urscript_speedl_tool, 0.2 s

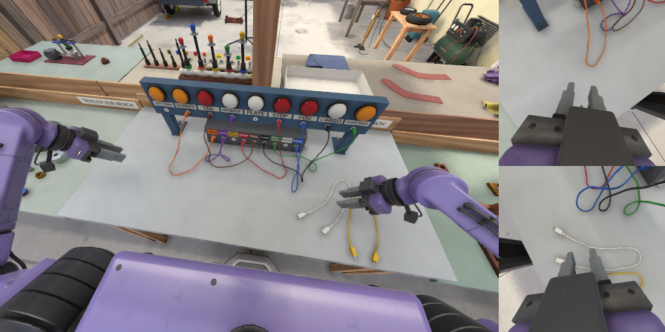R 305 504 210, -44 87 23, 46 0 89, 29. L -441 441 346, 39 87 31, 62 0 -79, 29. Base. Head 7 56. Camera 625, 0 83 56, 100 0 0

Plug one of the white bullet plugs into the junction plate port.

speedl(in_tool([0.061, -0.060, 0.088, 0.33, -0.01, -0.59]), a=5) # right
rq_move(176) # right
speedl(in_tool([0.000, 0.000, 0.000, 0.00, 0.00, 0.00]), a=5) # left
rq_move(176) # left
set_base([0.000, 0.000, 0.00])
set_head([0.00, 0.00])
